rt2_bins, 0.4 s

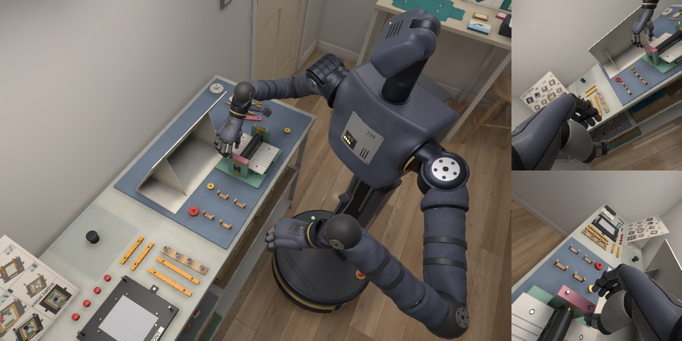R 351 -334 163, 0 1 -100, 90 44 1, 34, tips 15 22 125, 21 72 126, 3 72 126, -13 72 122, -27 74 110. L 461 120 342, 0 0 -100, -50 87 0, 34, tips 15 -23 125, 21 -72 125, 4 -71 126, -12 -72 122, -27 -74 109. Base. Camera 762 366 1194, -34 -46 -82, -83 56 4

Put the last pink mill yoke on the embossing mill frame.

0 128 128 152 128 128 128 163 128 128 128 128 128 128 128 128 128 128 128 128 128 128 128 128 128 128 128 128 128 165 128 128 128 128 128 128 128 128 128 128 128 128 128 128 128 128 128 128
